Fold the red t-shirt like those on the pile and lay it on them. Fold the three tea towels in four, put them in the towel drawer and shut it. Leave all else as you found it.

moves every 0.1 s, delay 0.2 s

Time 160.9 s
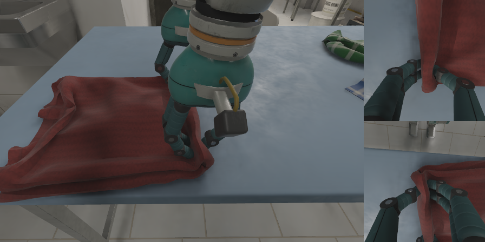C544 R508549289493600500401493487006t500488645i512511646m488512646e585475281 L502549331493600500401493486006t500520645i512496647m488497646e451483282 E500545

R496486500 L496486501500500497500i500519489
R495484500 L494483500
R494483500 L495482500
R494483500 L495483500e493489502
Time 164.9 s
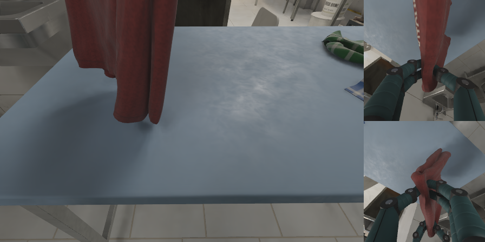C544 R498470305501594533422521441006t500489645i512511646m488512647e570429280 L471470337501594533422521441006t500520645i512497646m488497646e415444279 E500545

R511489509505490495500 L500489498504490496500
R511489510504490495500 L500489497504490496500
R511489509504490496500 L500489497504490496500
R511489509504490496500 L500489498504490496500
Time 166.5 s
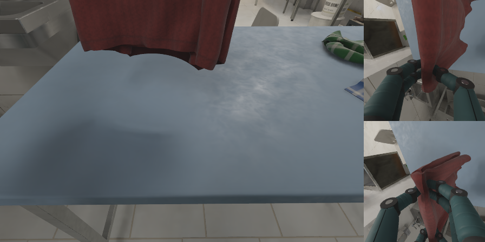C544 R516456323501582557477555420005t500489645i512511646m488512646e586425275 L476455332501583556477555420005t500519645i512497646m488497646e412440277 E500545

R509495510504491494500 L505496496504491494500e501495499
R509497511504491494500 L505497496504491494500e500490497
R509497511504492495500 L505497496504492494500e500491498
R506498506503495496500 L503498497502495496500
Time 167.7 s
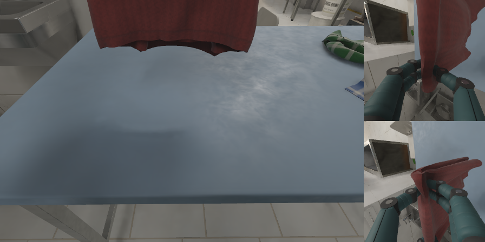C544 R522453330500576565501565424005t500489645i512510646m488512646e592424272 L479453330500577564500564423005t500519645i512497646m488497646e412436276 E500545

hold
hold
hold
hold
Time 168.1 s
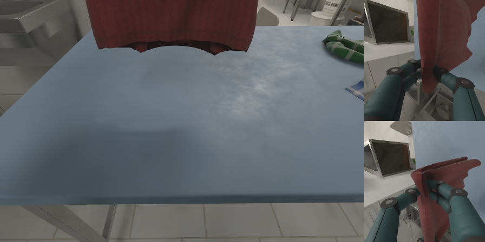C544 R522453330500576565501565424005t500489645i512510646m488512646e592425272 L479453330500577564500564423005t500519645i512497646m488497646e412436276 E500545

hold
hold
hold
hold
hold
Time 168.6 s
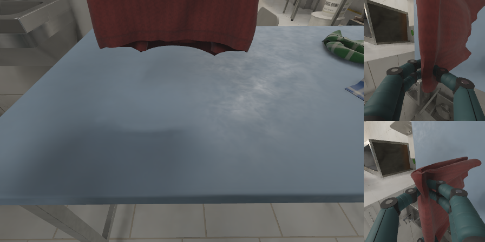C544 R522453330500576565501565424005t500489645i512510646m488512646e592425272 L479453330500577564500564423005t500519645i512497646m488497646e412436276 E500545

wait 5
B500499500
B500497500
B500495500
B501494500
B501492500
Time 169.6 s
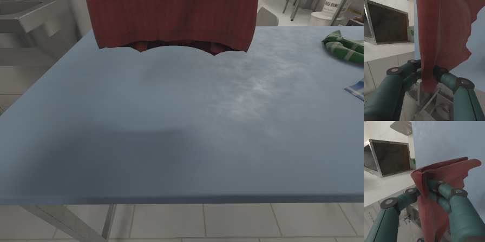C544 R522453330500576565501565424005t500489645i512510646m488512646e592425272 L479453330500577564500564423005t500519645i512497646m488497646e412436276 E500545

B501490500
B501489500
B501487500
B501485500
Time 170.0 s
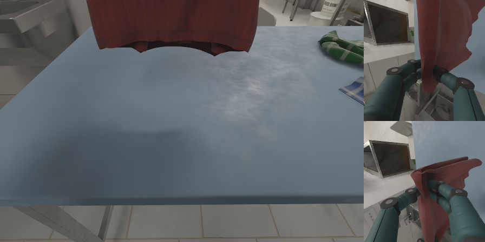C544 R522453330500576565501565424005t500489645i512510646m488512646e592424272 L479453330500577564500564423005t500519645i512497646m488497646e412436276 E500545

B501484500
B502483500
B502481500
B502479500
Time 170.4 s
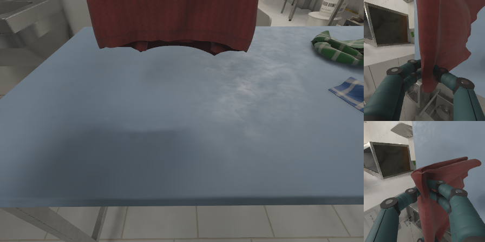C544 R522453330500576565500565424005t500489645i512510646m488512646e591424272 L479453330500577564500564423005t500519645i512497646m488497646e411436276 E500545

B502478500
B502477500
B502475500
B502474500
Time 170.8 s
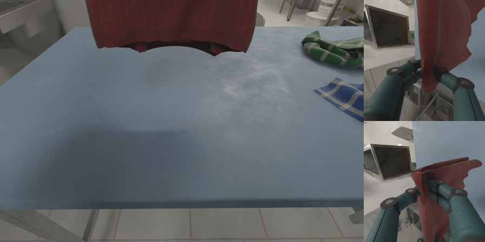C544 R522453330500576565500565424005t500489645i512510646m488512646e591425272 L479453330500577564500564423005t500519645i512497646m488497646e411436276 E500545

B502472500
B502471500
B503470500
B503469500
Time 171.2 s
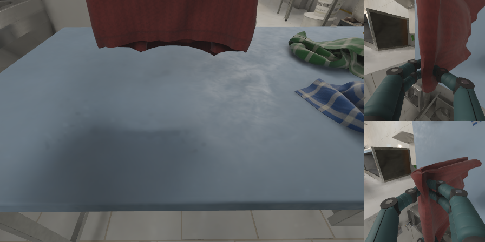C544 R522453330500576565501565424005t500489645i512510646m488512646e591424272 L479453330500577564500564423005t500519645i512497646m488497646e410436276 E500545

B503468501
B503467501
B503466500
B503465500
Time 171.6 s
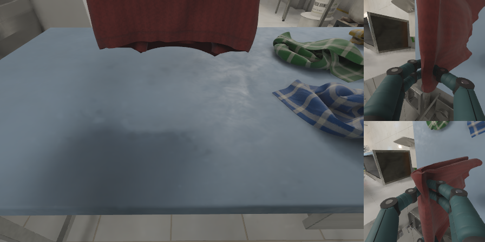C544 R522453330500576565501565424005t500489645i512510646m488512646e592424272 L479453330500577564500564423005t500519645i512497646m488497646e412436276 E500545

B503465500
B503464500
B503463500
B503462500
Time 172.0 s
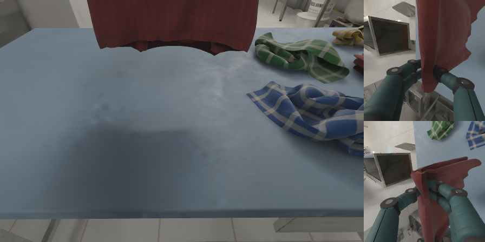C544 R522453330500576565500565424005t500489645i512510646m488512646e590424272 L479453330500577564500564423005t500519645i512497646m488497646e410436276 E500545

B503462500
B503461500
B503461500
B504460500
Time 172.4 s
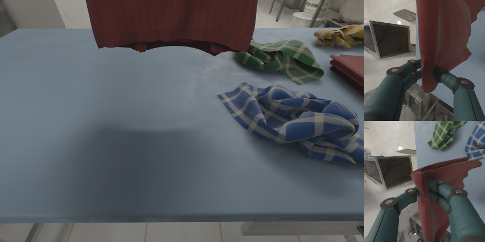C544 R522453330500576565501565424005t500489645i512510646m488512646e592425272 L479453330500577564500564423005t500519645i512497646m488497646e412436276 E500545

B504460500
B503460500
B503460500
B504460500
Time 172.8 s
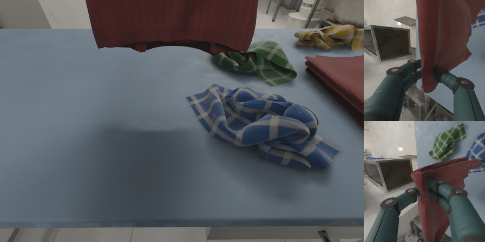C544 R522453330500576565500565424005t500489645i512510646m488512646e590424272 L479453330500577564500564423005t500519645i512497646m488497646e410436276 E500545

B504459500
B503459500
B503459500
B503460500
